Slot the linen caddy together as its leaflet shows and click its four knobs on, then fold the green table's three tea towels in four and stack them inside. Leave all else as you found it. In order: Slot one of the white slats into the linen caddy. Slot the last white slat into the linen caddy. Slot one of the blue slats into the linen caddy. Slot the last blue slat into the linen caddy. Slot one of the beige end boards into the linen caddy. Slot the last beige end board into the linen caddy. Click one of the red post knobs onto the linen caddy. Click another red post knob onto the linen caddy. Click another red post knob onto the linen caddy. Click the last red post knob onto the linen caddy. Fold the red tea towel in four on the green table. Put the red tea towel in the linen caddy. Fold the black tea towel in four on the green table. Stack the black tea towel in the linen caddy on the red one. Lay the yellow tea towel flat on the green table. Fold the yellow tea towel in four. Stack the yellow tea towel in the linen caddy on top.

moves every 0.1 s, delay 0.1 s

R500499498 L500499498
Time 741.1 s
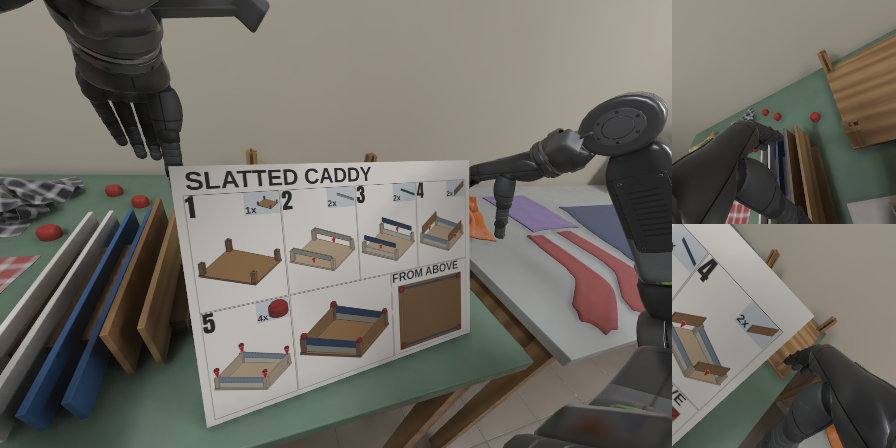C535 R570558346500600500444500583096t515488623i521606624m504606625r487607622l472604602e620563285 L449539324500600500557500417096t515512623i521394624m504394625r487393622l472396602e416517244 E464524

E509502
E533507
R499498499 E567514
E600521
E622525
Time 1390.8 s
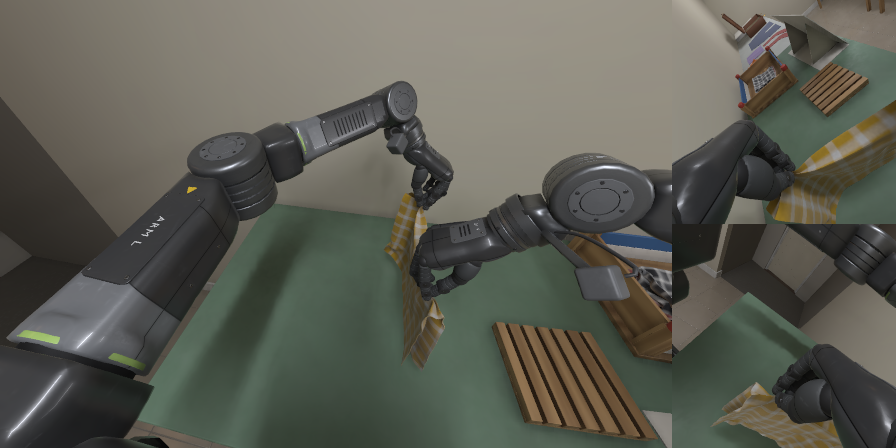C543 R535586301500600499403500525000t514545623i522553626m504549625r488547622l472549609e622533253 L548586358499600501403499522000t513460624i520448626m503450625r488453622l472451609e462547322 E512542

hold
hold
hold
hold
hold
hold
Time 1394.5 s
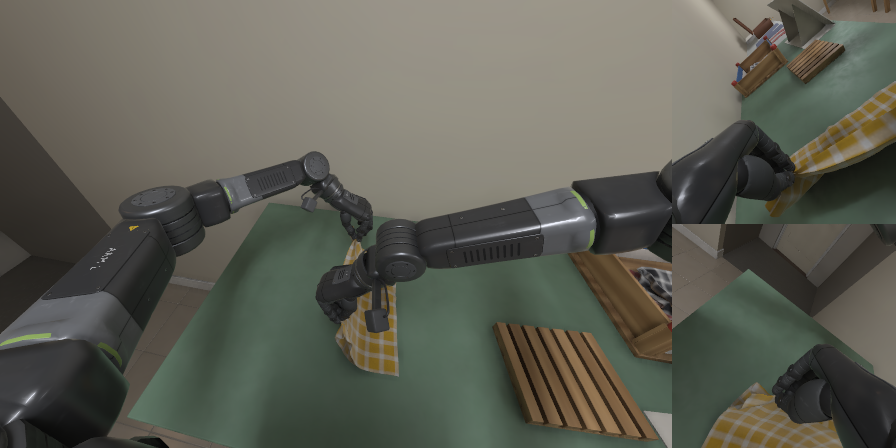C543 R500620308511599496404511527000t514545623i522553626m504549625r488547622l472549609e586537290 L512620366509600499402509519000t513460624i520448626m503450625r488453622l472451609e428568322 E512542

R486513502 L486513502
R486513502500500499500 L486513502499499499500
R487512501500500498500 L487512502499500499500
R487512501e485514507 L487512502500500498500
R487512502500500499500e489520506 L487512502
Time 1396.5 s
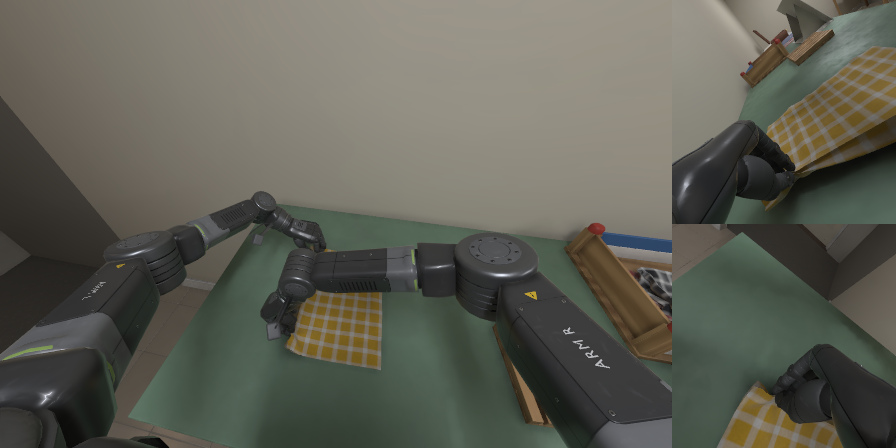C543 R469649315528596491408529527000t514545623i522553626m504549625r488547622l472549609e552574298 L481649373525597497404525514000t513460624i520448626m503450626r488453622l472451609e417586314 E512542

R491507501500500499500e487515495 L491506501500499499500
R494505500e490511496 L494505500
R497501499e494506498
L500499499
hold
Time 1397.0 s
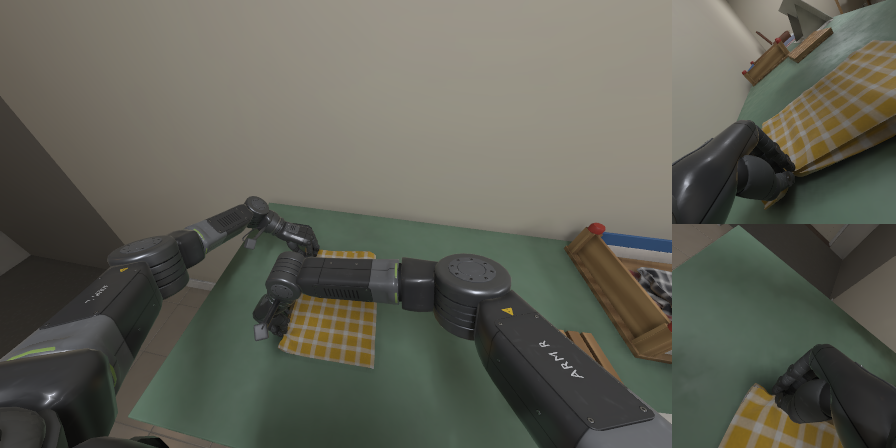C543 R464652316529595491409531527000t514545623i522553626m504549625r488547622l472549609e546581296 L477652374527596497405527513000t513460624i520448626m503450626r488453622l472451609e418587314 E512542

R501499499 L500498499500500500500
hold
hold
hold
hold
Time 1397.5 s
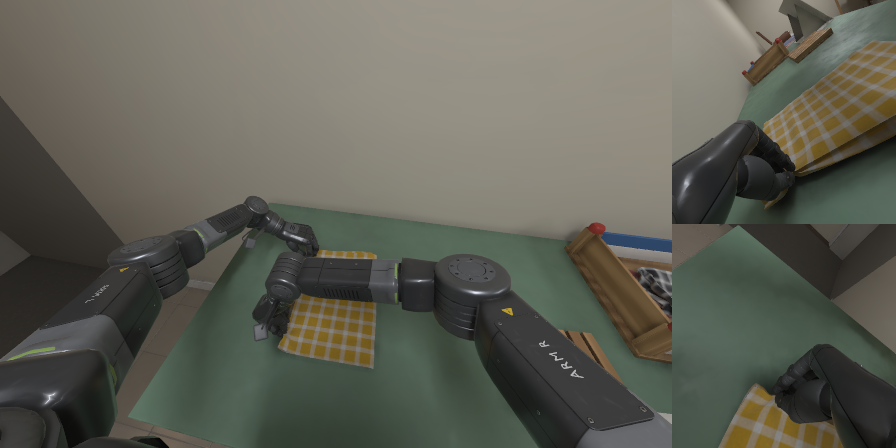C543 R464652316529595491409531527000t514545623i522553626m504549625r488547622l472549609e546581296 L477652374527596497405527513000t513460624i520448626m503450626r488453622l472451609e418587314 E512542

hold
R502499498 L503498499
hold
R502499499
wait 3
Rt503511496i498489496m500497498 Lt503484494l500499501
Rt502504498i499495497m500502499r499505501l499505501 L501499498t503492497i500505498m501499499r499495500l499495501
Rt502491501i499506499m500510500r500510500l499511501 Lt502504499i501493500m500490500r499488500l499486501
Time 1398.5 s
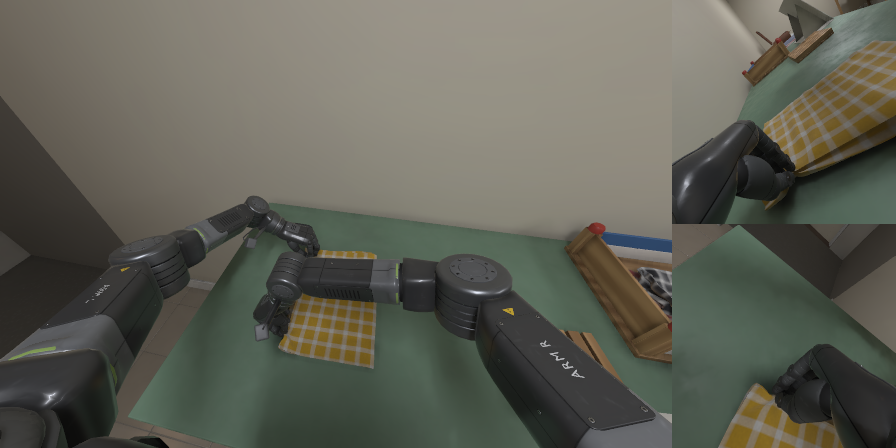C543 R465652316529595491409531527000t514545623i522553626m504549625r488547622l472549609e547581296 L477652374527596497405527513000t513460624i520448626m503450626r488453622l472451609e418587314 E512542

Rt502483501i500509498m500514501r500521502l500517500 Lt502512500i501486500m501488500r500484501l500482500
Rt501482501i500513499m500511500r500516500 Lt502514500i500484500m500487499r501489500l501488500
Rt500489501i500509500m500509500r500508499 Li500489499m500492500r501491499l501493499
Rr500502498l501504500 Lt500504500i500497499r500495499l501497499
hold
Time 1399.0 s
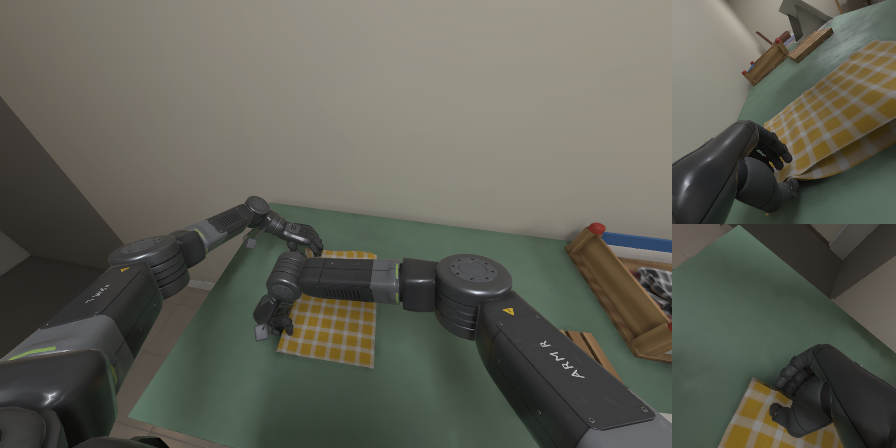C543 R465652316529595491409531527019t515529624i521564625m504562625r487566623l472566609e547581296 L478652374527596497405527513021t515471624i521434626m504436625r488438622l472434610e418587314 E512542

Rr500501500
hold
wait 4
R501493498500501501500i500501500m500501500l500501500 L500494499m500499500r500499500l500499500
R501486497501501502500t500498500i500503500m500503500r500502500l500503500e505502500 L499488499500499501500t500502500i500498500m500498500r500498500l500498500
R501479498501501503500e509504499 L498481499500498503500m500498500r500498500
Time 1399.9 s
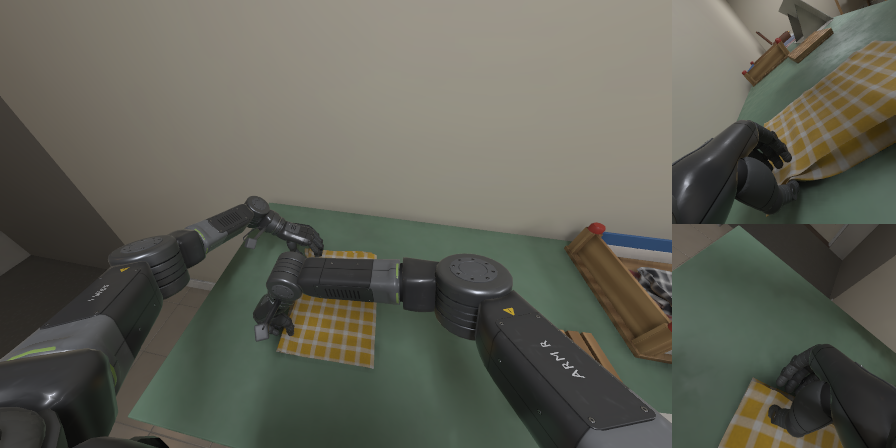C543 R465652316529595490409530527025t515527625i521566625m504566625r488567621l472569609e547581296 L477652374527596497405527513025t515473624i521434625m504434625r487433621l472431609e418587314 E512542

R502475498501503504500t500497500r500503500l500503500e512504499 L497477499500497504500t500503500i500497500m500497500r500497500l500497500
R505472499502506506500t500497500i500503500m500503500r500503500l500503500e517501500 L498475499501495504500t500503500i500497500m500497500r500497500l500497500
R510474500503510506500 L499475498500493505500t500503500i500497500m500497500r500497500l500497500
R519478501503512505500t500497500i500503500m500503500r500503500l500503500 L500478496500490505500t500503500i500497500m500497500r500497500l500497500
R528482503502513504500m500502500 L501483493500487505500t500503500i500497500m500497500r500497500l500497500
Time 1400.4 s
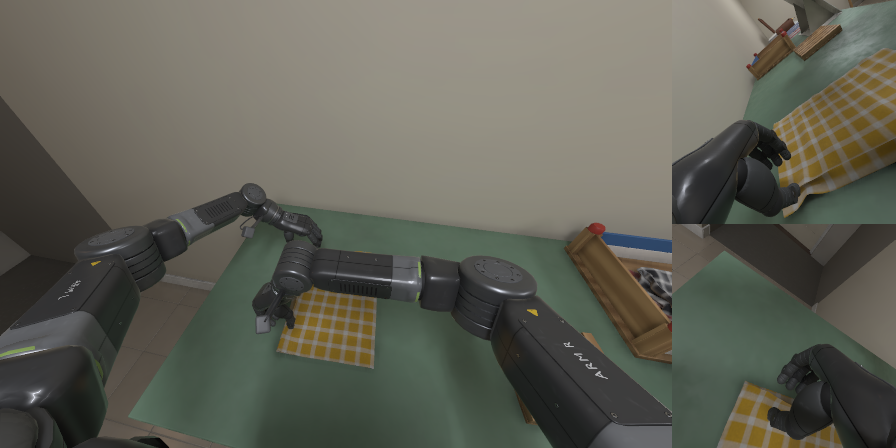C543 R466640316520598492409522536033t515523624i521571625m504571625r487571622l472573609e556582296 L476641374520598499402520506032t515477624i521430625m504430625r487429621l472427609e410580313 E512542

R533487504502512503500t500497500i500502500m500502500r500502500l500502500 L501486489500486504500t500503500l500497500
R534489504502511503500i500502500m500502500r500502500l500502500 L502488487499486504500t500503500i500497500m500497500r500497500l500497500
R534491504501510502500t500498500r500502500 L501490485499486504500
R534493505501510502500t500498500i500502500m500502500r500502500l500502500 L502492485500486504500t500503500i500497500m500497500r500497500l500497500
R533494506502510502500t500498500r500502500 L501495485500486503500e486482494
